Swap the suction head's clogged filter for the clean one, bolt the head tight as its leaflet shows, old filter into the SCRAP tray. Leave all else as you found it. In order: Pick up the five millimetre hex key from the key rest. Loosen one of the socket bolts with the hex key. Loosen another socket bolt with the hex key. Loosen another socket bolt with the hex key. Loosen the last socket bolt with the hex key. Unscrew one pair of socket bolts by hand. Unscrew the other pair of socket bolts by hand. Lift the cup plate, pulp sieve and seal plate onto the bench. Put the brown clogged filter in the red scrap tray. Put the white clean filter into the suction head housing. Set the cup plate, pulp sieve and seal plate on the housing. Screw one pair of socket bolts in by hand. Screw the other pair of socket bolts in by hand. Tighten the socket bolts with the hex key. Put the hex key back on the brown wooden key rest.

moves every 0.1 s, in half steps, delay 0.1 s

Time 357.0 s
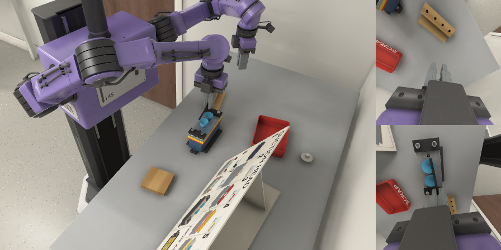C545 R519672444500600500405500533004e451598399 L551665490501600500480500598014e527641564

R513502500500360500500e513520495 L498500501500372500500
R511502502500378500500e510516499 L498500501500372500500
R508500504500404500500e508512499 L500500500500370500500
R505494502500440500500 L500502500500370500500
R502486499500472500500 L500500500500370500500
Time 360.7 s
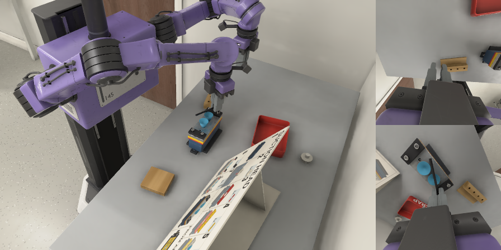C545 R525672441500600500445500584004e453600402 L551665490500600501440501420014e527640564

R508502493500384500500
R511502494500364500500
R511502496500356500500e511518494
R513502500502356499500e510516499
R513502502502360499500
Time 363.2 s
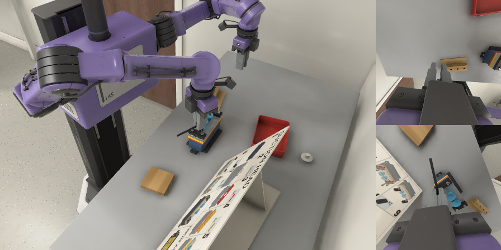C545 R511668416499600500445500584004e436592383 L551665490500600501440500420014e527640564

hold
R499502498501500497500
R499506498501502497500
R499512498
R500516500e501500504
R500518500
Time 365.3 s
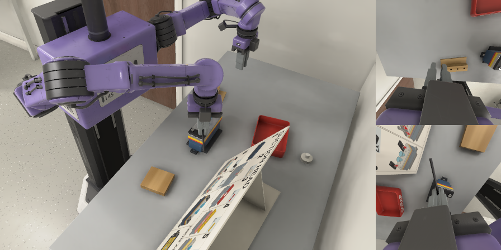C545 R513672414500600500401500489004e439597380 L551665490500600501440501420014e527640564

R508500506500404500500
R506494504500442500500
R501486502
R496474501502500499500
R492464503502522499500
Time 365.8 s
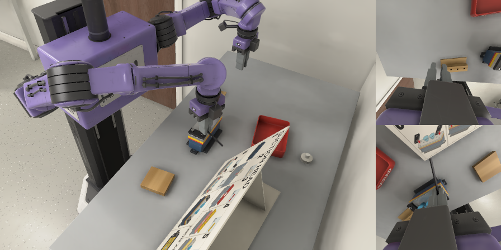C545 R515671415500600500420500440004e441599380 L551665490500600501440501420014e527641564

R484470503500558500500
R478480504500592500500
R470490506500620500500e476474504
R467496509500634500500
R464498513500640500500
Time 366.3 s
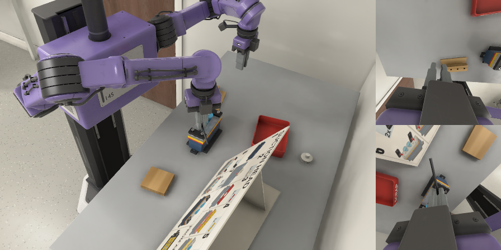C545 R512667416501600500402501480004e437596380 L551665490500600501440500420014e527640564

R465500516500642500500
R468500518503638501500e477474512
R472500518500628500500
R477504514500598500500
R485510512500564500500
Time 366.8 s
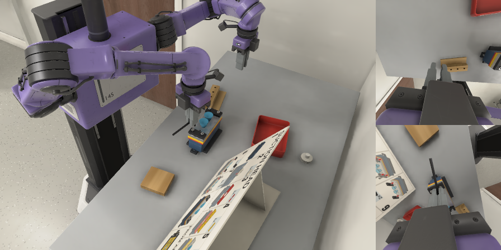C545 R504667419501600500436500577004e432590382 L551665490500600501440501420014e527641564

R493512505500532500500
R498510501
hold
R500502500
hold
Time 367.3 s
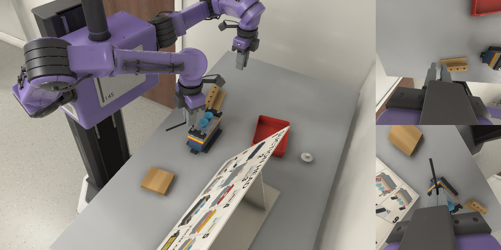C545 R503668420501600500453500588004e431589383 L551665490500600501440501420014e527641564

hold
R500502500501494502500
R500504500501488502500
R500510500
R500516500
R500518500
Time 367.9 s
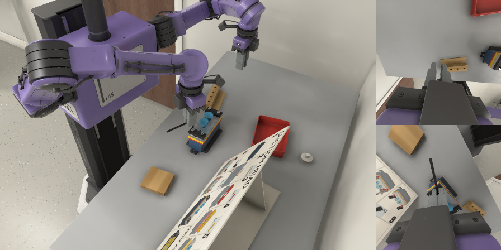C545 R503669420500600500448500586004e432589383 L551665490500600501440501420014e527641564

R500516500
R500512500
R500510500
hold
hold
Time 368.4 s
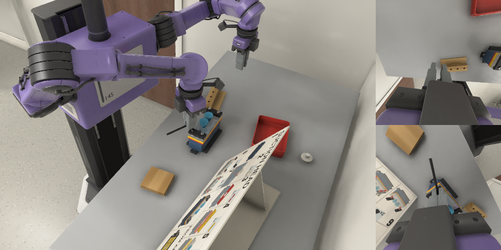C545 R503672420500600500448500585004e433590382 L551665490500600501440501420014e527640564

hold
R502502499500476500500
R503502497502450499500
R506502494502410499500
R511502494502384499500e507518483
R513502493502364499500e510518486
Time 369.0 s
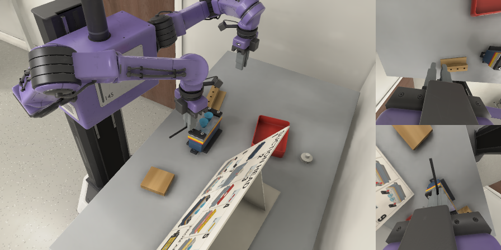C545 R504672420500600500430500572004e434592381 L551665490500600501440501420014e527641564

R514502497502358499500e511518488
R515502499502354499500e513520489
R514502504502358499500
R512502504502378499500
R508500506502404499500
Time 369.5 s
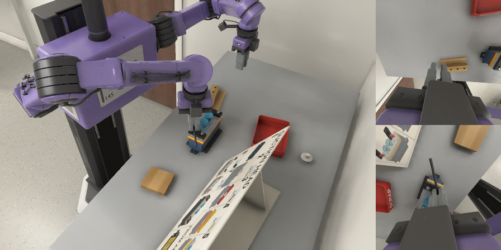C545 R506672419500600500402500480004e436595379 L551665490500600501440501420014e527640564

R504494505502442499500
R501486502500470500500
R494474494
R485464482500500500500 L497500497
R464468453500506500500 L492502484
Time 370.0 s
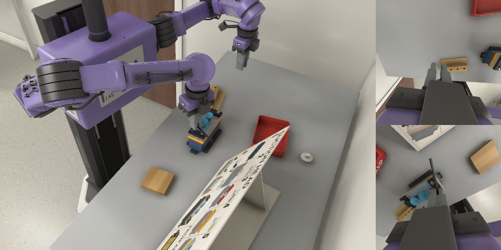C545 R507671419500600500419500441004e437597378 L551665490500600501440501420014e527640564

R446478426500510500500 L484504461
R428488403500512500500 L472508425
R419494391500512500500e398494445 L459512396
R416496388501512502500e391498449 L452516375e570478410
R415498386501512502500 L447518368498500501500e572482396
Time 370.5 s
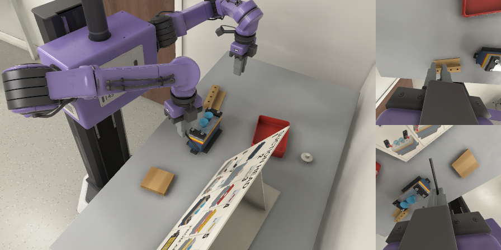C545 R497666405501600500416501445004e422595369 L547667480500600501440501420014e533638558

R417498389499514503500 L446518366e568488385
R418498393499512503500 L446518366e559486378
R433496411499510503500 L450516369e548486373
R450498435499508503500 L451516377e537490377
R472498463 L462512405
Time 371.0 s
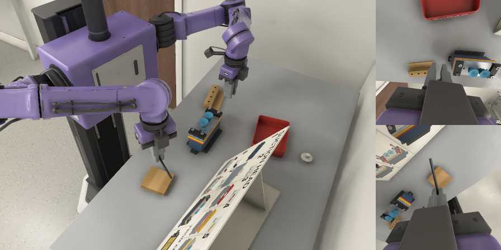C545 R480666382500600501412501453004e399597361 L536670453500600501440501420014e546634534

L476510438
L489508470
L496506489
hold
L500502500
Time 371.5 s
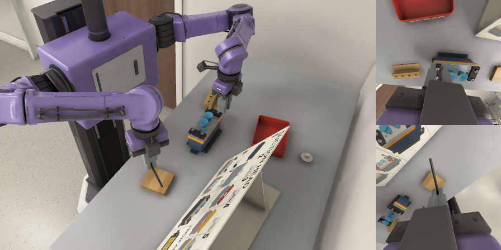C545 R476665377499600500411499455004e395598360 L531672440500600501440500420014e549633520

L500502500
hold
R500500500
hold
hold
L498518501500502500500
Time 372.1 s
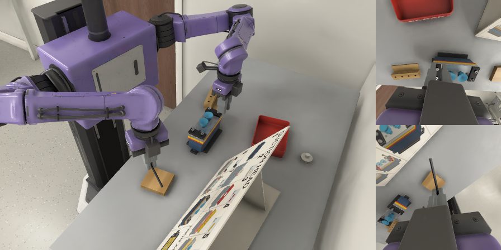C545 R476665377499600500411499455004e395598360 L531673440500600500440500420014e549633520

L497534503
L495536504
L494524502
L492510494
L484502491
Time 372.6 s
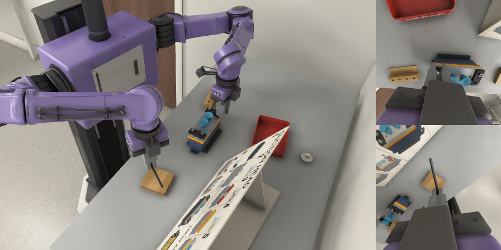C545 R476665377499600500411499455004e395598360 L531678440500600500440500420014e549635521

L467500503e501502497
L444500522e499500509
L420500539498500501500e497498520
L410498546e495496521
R493498498 L439498543e494500532
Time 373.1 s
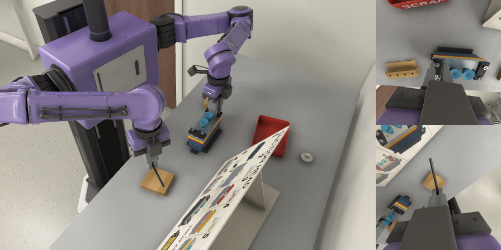C545 R477665378499600500411499455004e396598360 L523679444501600500440500420015e549635522

R495500498 L484498538
L529498511
L560500485
L580500463
L588502456e506508475
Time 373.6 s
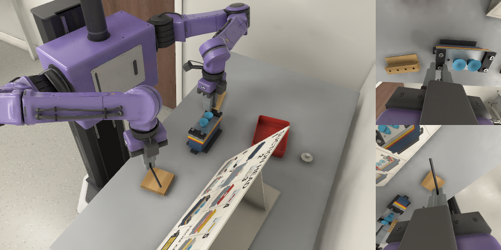C545 R475665377500600500411500455004e395598360 L522678447499600499439499421017e548635527

R505500502500500500500 L561502457e507508459
R505500502 L516502462e507500459
L471500489e503494480
L440500515e500488500
L418500537e497490516
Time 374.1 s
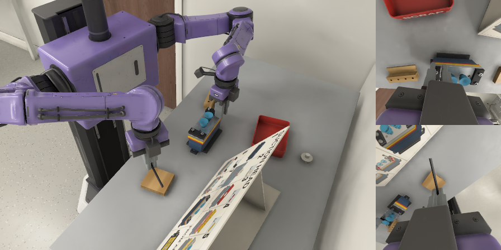C545 R477666377499600500411500455004e395598360 L529678440500600500440500420017e549636521

R496498499 L412498546e496494518
R492500496 L439498543e493496530
L483498538e492506537
L527498512
L560498485
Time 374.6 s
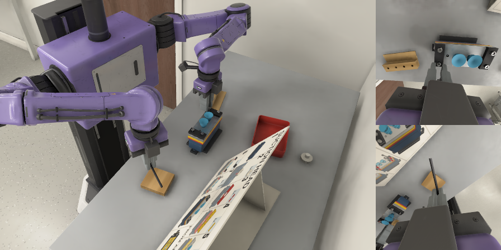C545 R476666377500600500411500455004e395598360 L518678449501600499440500420014e548635526

R503500503 L580502463
R505500502 L588502456
L561504457
L515502465e506504458
R503500501 L471500489
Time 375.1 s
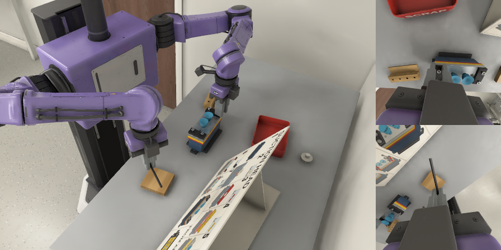C545 R476665377500600500411500455004e395598360 L530678441499600499439499420015e549636523

R500500500 L440500515
L420498537
L412498546
R492500496 L439498543
L483500538e492508537
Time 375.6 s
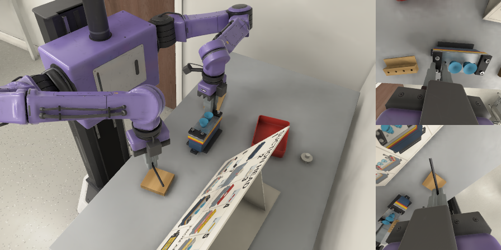C545 R477665378499600500411500455004e396598360 L519678446502600499440501420017e549634523

L527500512
L560500485
R503498501 L580500463
L588502456
L559502458e507504466
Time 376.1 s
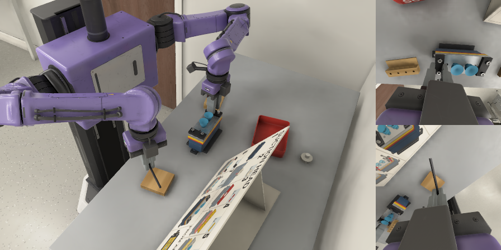C545 R475666377500600500411500455004e395598360 L525678444499600499439499420015e549635526

R506500504 L515500465e507502459
R503500501 L473500488e503498473
L441500514e500496494
L420500537
L410500546
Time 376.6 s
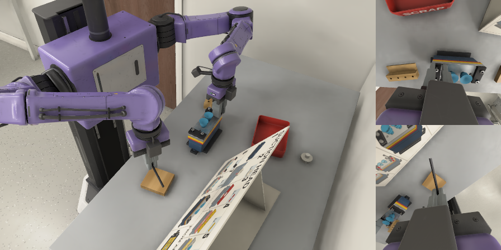C545 R477666378499600500411500455004e395598360 L526678442501600500440500420017e549635521

R493500498 L437500543
L483498538
L529498511
L560500485e499512504
L580502463e505514483
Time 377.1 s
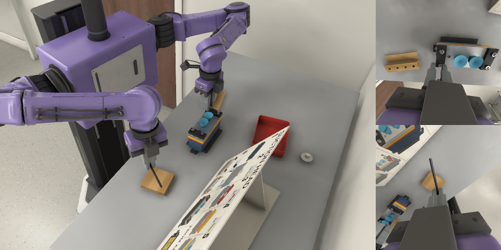C545 R476665377500600500411500455004e395598360 L520678448500600499439499420017e548634527

L587502457e506514470
L557502458
R504498505 L511500466
R501500502 L469500490
L440500515
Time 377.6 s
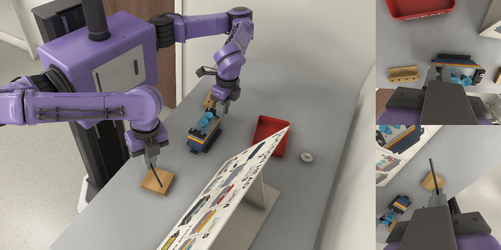C545 R476666377500600500411500455004e395598360 L530678440499600499440499420014e549636522

L420500537
L413500543e496494518
L438498534
R497500497 L477500525
L498498511
